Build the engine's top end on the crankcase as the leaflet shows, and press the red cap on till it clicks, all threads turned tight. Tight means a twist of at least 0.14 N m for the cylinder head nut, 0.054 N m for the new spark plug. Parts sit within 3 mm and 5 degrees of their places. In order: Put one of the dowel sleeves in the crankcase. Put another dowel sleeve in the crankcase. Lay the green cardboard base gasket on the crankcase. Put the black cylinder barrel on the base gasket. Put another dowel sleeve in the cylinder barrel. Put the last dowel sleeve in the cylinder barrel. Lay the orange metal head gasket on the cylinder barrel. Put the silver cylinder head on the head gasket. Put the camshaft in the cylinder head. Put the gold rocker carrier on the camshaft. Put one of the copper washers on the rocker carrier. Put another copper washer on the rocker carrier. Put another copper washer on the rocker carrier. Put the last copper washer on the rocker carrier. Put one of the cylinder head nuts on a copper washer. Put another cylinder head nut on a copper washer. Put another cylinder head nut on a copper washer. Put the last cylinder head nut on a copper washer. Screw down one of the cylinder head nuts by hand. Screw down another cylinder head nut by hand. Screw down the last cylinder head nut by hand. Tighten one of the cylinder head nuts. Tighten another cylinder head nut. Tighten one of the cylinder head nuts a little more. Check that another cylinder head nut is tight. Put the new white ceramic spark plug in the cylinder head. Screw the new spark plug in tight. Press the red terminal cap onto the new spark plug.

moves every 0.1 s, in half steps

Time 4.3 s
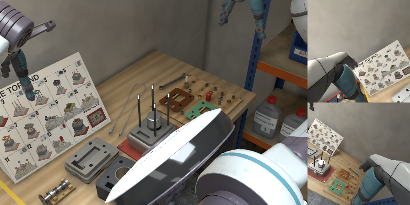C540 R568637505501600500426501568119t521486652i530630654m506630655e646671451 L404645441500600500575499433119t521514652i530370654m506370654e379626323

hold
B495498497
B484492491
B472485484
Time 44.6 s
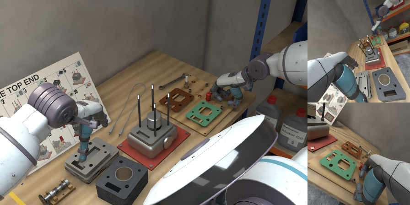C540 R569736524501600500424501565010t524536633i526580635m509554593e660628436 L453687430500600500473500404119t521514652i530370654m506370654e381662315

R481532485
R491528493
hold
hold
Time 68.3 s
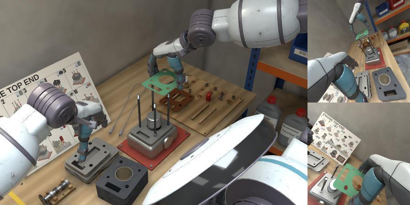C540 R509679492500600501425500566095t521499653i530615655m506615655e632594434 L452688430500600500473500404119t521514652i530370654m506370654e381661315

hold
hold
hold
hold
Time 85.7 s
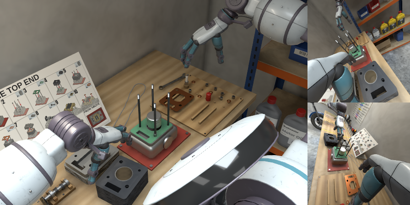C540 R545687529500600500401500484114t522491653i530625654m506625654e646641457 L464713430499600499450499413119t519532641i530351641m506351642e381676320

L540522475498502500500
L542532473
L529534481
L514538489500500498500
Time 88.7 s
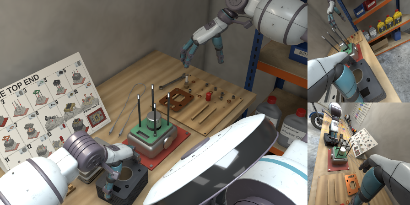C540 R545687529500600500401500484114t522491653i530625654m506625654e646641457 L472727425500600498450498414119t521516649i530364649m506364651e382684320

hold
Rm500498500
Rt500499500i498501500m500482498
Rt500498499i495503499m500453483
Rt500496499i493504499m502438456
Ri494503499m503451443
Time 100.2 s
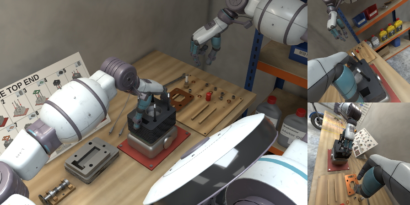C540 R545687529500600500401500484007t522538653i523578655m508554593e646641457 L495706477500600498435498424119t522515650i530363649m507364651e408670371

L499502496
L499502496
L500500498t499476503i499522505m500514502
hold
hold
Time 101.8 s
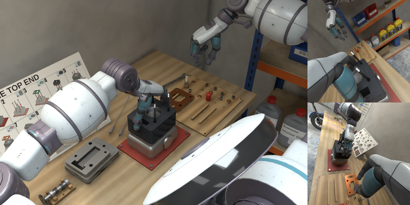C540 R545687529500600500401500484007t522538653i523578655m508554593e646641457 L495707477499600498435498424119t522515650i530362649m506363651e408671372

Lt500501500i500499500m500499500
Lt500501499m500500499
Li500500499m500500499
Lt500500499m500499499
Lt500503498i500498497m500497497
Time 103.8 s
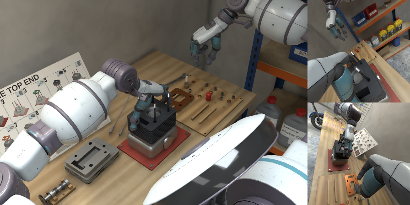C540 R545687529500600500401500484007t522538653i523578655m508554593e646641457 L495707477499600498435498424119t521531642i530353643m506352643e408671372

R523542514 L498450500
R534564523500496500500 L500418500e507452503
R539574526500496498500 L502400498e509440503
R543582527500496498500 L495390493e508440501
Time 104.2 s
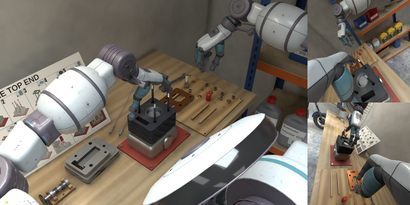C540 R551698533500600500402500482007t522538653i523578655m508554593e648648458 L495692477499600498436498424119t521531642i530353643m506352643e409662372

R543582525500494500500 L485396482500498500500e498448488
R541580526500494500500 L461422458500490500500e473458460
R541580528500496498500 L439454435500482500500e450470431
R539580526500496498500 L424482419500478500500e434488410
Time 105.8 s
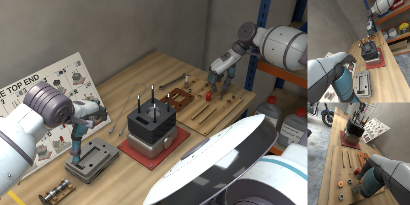C540 R567730543501600499403501475007t522538653i523578655m508554593e647659461 L451686429500600500473500404119t521531642i530353643m506352643e381660313

hold
hold
hold
hold
R498500500
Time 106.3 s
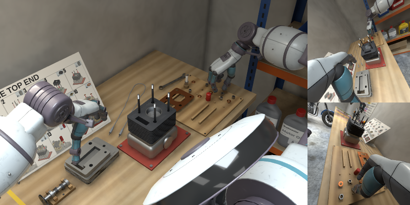C540 R567730543501600499403501475007t522538653i523578655m508554593e647659461 L451686429500600499473499404119t521531642i530353643m506352643e381660313

hold
hold
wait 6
R506506487
R510510472500496502500e534590482
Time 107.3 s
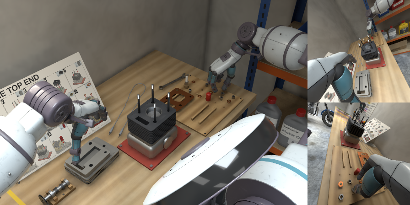C540 R567730542501600499403501474007t522538653i523578655m508554593e648661460 L451686429500600499473499404119t521531642i530353643m506352643e381660313

R509516468
R508520474500496500500e515640483
R504522485e501590492
R501520494e499534496
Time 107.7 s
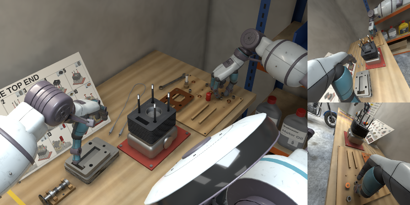C540 R568734537500600500404500472007t522538653i523578655m508554593e652687457 L451686430499600499473499404119t521531642i530353643m506352643e381660313

R500514498
hold
hold
hold
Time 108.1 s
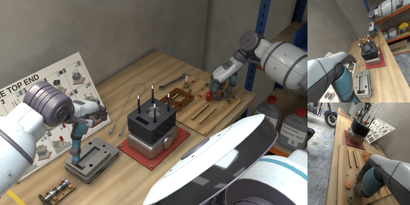C540 R568735537501600500404501472007t522538653i523578655m508554593e652687457 L451686429500600499473499404119t521531642i530353643m506352643e381660313

hold
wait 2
R500504500
R500508500
R500510500
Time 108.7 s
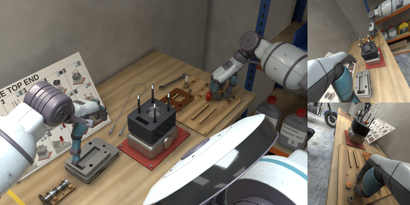C540 R568736537501600500404501472007t522538653i523577655m508554593e652687457 L451686429499600499473499404119t521531642i530353643m506352643e381660313

R500500500
Ri500501500
hold
hold
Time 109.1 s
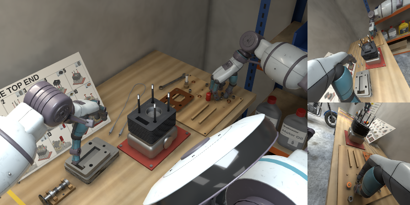C540 R568736537501600500404501472007t522538653i524578655m508554593e652688457 L451686429500600499473499404119t521531642i530353643m506352643e381660313

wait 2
Rt500503500i500498500
Rt500505500i500496500
Rt500505500
Rt500505500i501495500
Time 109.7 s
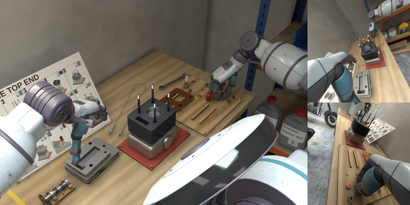C540 R568736537501600500404501472001t522543653i524574655m508554593e652688457 L451686429499600499473499404119t521531642i530353643m506352643e381660313

Rt500505500i501496500
Rt499500500i500499500
Rt500503499i500497499m500500499
Rt501505498i501495498m500499496
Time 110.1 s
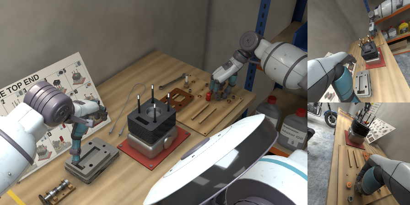C540 R568736537501600500404501472000t521544653i524573655m508554593e652688457 L451686429499600499473499404119t521531642i530353643m506352643e381660313

Rt501506498i501495498
Rt501506498i501494498m500500496
Rm500500496
Rm500500496
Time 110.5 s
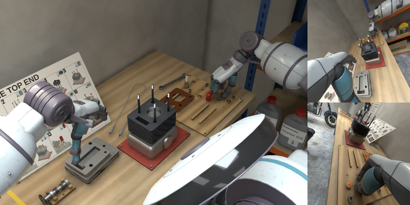C540 R568736537501600500404501472000t522545653i524573655m508554587e652688457 L451686429499600499473499404119t521531642i530353643m506352643e381660313

Rm500500496
R500498500
R500494500m500500497
R500486500
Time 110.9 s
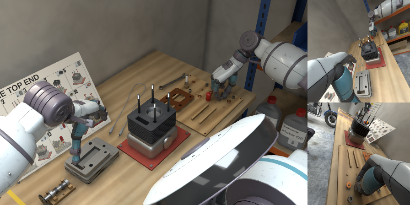C540 R568735537501600500404501472000t522545653i524573655m508554583e652687457 L451686429499600499473499404119t521531642i530353643m506352643e381660313

R500472500m500501497
R491458493500502500500
R468446481500506500500
R446440466500510500500
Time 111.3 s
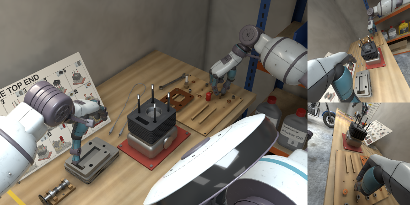C540 R564726535501600500403501474000t522545653i524573655m509555581e652686457 L451686429499600499473499404119t521531642i530353643m506352643e381660313

R428436457500514500500
R419438451498514500500
R417438449498514502500
R417438449500516502500
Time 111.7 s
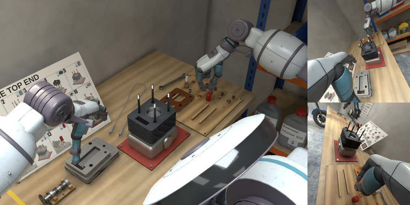C540 R547713524501600499401501485000t522545653i524573655m509555581e652678458 L451686429500600499473499404119t521531642i530353643m506352643e381660313

R417440449500516502500
R415438449500516502500e490406504
R415436449498516502500e484400503
R415438449498516502500e478402502
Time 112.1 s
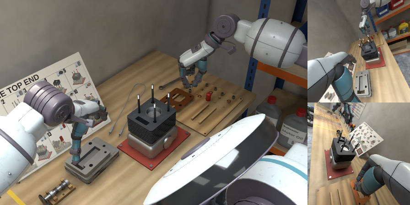C540 R530700514502600499400502496000t522545653i524573655m509555581e650659458 L451686429499600499473499404119t521531642i530353643m506352643e381660313

R415438449500514502500e472402501
R414440447500514502500e465404500
R414438447500516502500e461402496
R417438449501516504500e456404493
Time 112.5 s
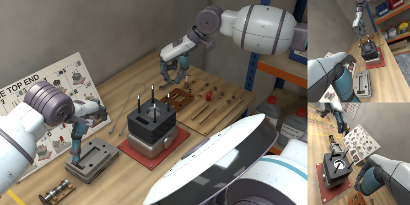C540 R513688503502600499400502507000t522545653i524573655m509555581e642637458 L451686429499600499473499404119t521531642i530353643m506352643e381660313

R417438449498516502500
R419444451498514502500
R430460459500512502500
R448482470500510502500
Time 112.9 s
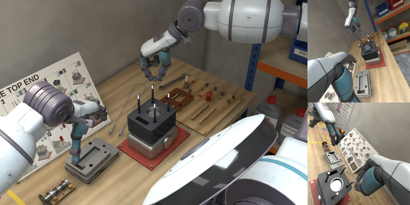C540 R498678494502600499401502517000t522545653i524573655m509555581e631618456 L451686429500600499473499404119t521531642i530353643m506352643e381660313

R473504486
R493514497
hold
hold
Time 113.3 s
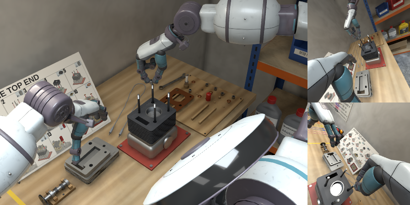C540 R496679493501600499402501519000t522545653i524573654m509555581e629616456 L451686429499600499473499404119t521531642i530353643m506352643e381660313

hold
hold
hold
hold
hold
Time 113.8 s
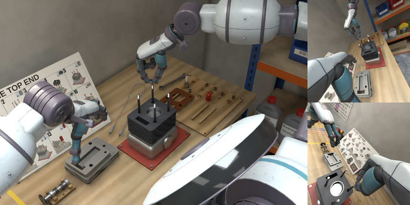C540 R496679493501600499402501518000t522545653i524573654m509555581e629616456 L451686429500600499473499404119t521531642i530353643m506352643e381660313

hold
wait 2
R504498501
R506498501
R504502501
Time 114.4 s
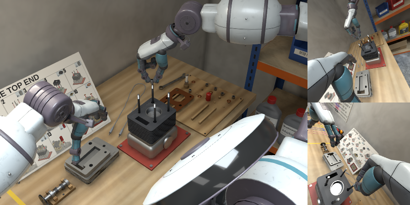C540 R497679493501600499402501518000t522545653i524573655m509555581e630616456 L451686429500600499473499404119t521531642i530353643m506352643e381660313

R502506500
R500506500
R500506500t502506499
R500506500
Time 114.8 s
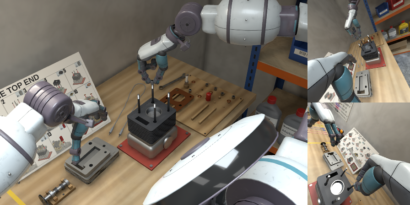C540 R497680493501600499402501518000t522545653i524573655m509555581e630617456 L451686429500600499473499404119t521531642i530353643m506352643e381660313

R500506500
R500506500
R500500500
hold
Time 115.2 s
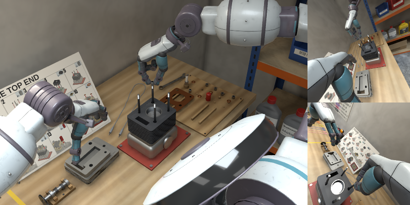C540 R497681493501600499402501518000t522545653i524573655m509555581e630617456 L451686429499600499473499404119t521531642i530353643m506352643e381660313

hold
hold
hold
hold
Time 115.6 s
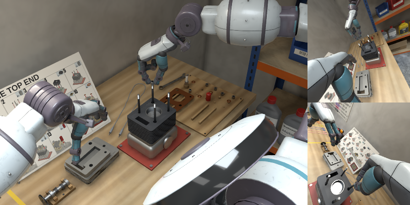C540 R497681493501600499402501518000t522545653i524573655m509555581e630617456 L451686429499600499473499404119t521531642i530353643m506352643e381660313

hold
hold
R498500502502500500500
hold
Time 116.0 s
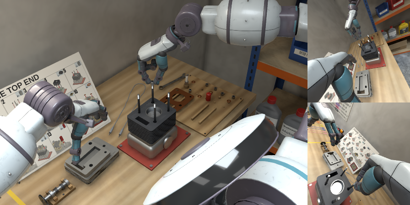C540 R497681493501600500402501518000t523545653i524572654m509555581e630617456 L451686429499600499473499404119t521531642i530353643m506352643e381660313

R498500498
hold
R500500498
R502500500
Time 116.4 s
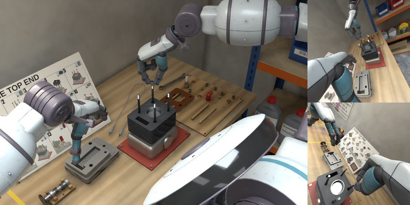C540 R497681493501600500402501518000t523545653i524572654m509555581e630616456 L451686429499600499473499404119t521531642i530353643m506352643e381660313

hold
R502500502
hold
R501500504
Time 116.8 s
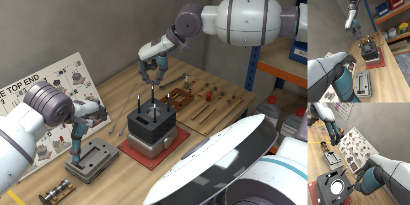C540 R497681493501600500402501518000t523545653i524572654m509555581e630617456 L451686429500600499473499404119t521531642i530353643m506352643e381660313

R499500504
hold
R496502501
R496502499
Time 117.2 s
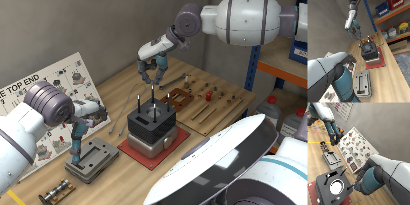C540 R497681493501600500402501518000t523545653i524572654m509555581e630617456 L451686429499600499473499404119t521531642i530353643m506352643e381660313

R497500496
R500500498
R502500500
R502502500
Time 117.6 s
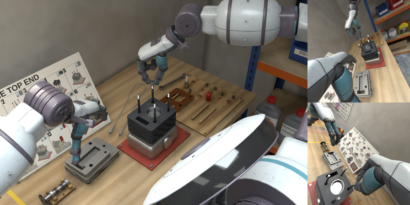C540 R497681493501600500402501518000t523545653i524572654m509555581e630617456 L451686429499600499473499404119t521531642i530353643m506352643e381660313

R500504500
R500506500
R500506500
R500506500
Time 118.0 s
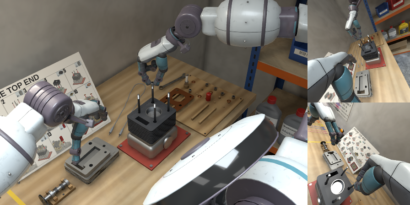C540 R497682493501600500402501518000t523545653i524572654m509555581e630617456 L451686429499600499473499404119t521531642i530353643m506352643e381660313

R500506500
hold
R500502500
hold
hold
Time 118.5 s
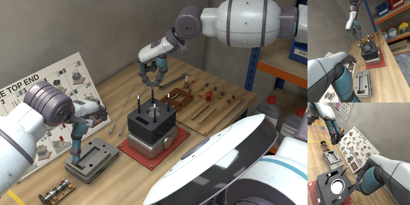C540 R497683493501600500402501518000t523545653i524572654m509555581e630617456 L451686429499600499473499404119t521531642i530353643m506352643e381660313

R500512502496500501500
R501524504490500502500
R501536506486500502500
R501542508484500503500t500506498
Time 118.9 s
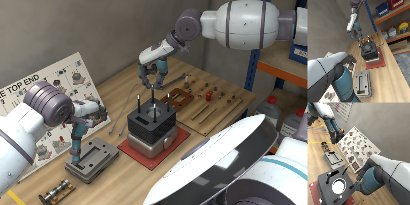C540 R497686493500600496402501518000t523544653i524572654m509555581e630621458 L451686429499600499473499404119t521531642i530353643m506352643e381660313

R501552506486502502500
R501554504488502504500
R501548504494500503500
R501540504
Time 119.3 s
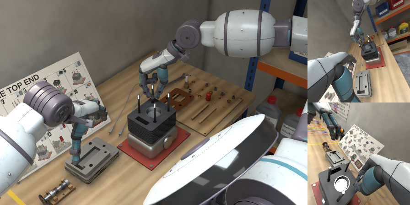C540 R497697493498599486402501519000t523544653i524572654m509555581e630627462 L451686429499600499473499404119t521531642i530353643m506352643e381660313

R500522502
hold
R500500500i500496499
Rt499504499i500498500m500500502
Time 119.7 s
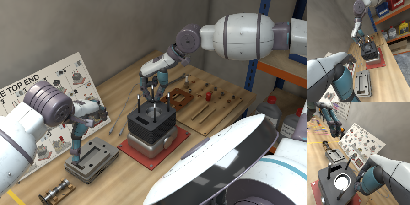C540 R497700493498599486402501519000t523545653i524572654m509555581e630628462 L451686429499600499473499404119t521531642i530353643m506352643e381660313

Rm500500503
Ri500497499
R500502500m500500502
R500506500
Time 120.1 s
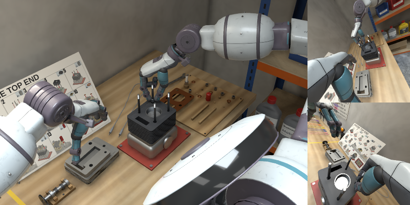C540 R497700493498599486402501519000t522545653i524573655m509555584e630628462 L451686429499600499473499404119t521531642i530353643m506352643e381660313

R500508500
R500508500
R500506500
R500500500
